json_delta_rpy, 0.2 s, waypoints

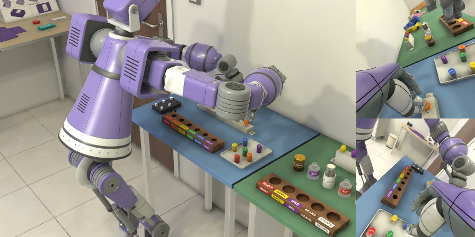R 365 -314 995, 0 0 -100, 10 100 0, 26, tips 15 26 124, 23 67 125, 6 67 125, -10 40 66. L 499 -192 908, 0 0 -100, -33 94 0, 15, tips 16 -32 125, 24 -62 125, 6 -61 125, -10 -40 64. Base. Camera -742 -1316 1868, 53 68 -51, 78 -63 -3

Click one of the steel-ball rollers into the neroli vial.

{"right": {"position": {"x": -0.1, "y": 0.0, "z": -0.2}, "thumb": {"thumb_x": 0.0, "thumb_y": 0.3, "thumb_z": -0.5}, "index": {"index_x": 0.0, "index_y": 0.2, "index_z": 0.0}, "middle": {"middle_x": -0.1, "middle_y": 0.3, "middle_z": -0.1}, "ring": {"ring_x": -0.3, "ring_y": 0.5, "ring_z": -0.2}}, "left": {"position": {"x": 1.0, "y": 0.5, "z": 5.3}, "thumb": {"thumb_x": 0.0, "thumb_y": 0.1, "thumb_z": 0.0}, "index": {"index_x": 0.0, "index_y": -0.2, "index_z": -0.1}, "middle": {"middle_x": 0.0, "middle_y": -0.5, "middle_z": 0.0}, "ring": {"ring_x": 0.0, "ring_y": 0.0, "ring_z": 2.0}}, "base": {"forward": -0.2, "left": 0.0, "turn_left": 0.0}}
